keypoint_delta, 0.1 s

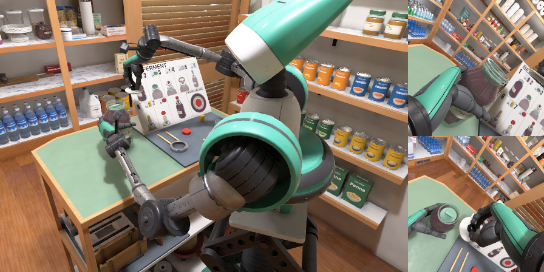R -250 385 1016, 1 100 0, -76 1 65, 15, tips 15 29 124, 24 61 125, 6 57 125, -10 43 56, -22 42 51. L -309 529 981, 25 18 95, 97 1 -26, 96, tips 15 10 124, 21 -117 116, 4 -112 123, -13 -113 118, -28 -109 99. Base. Camera 652, 3 51 86, 100 -6 0

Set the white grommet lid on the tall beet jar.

R459499480487501508509501489t501509498i499494498m500496498r500499500l501499500 L501500501496500501505501500t501494502i500501501m500507501r500503501l500502501 B500500500
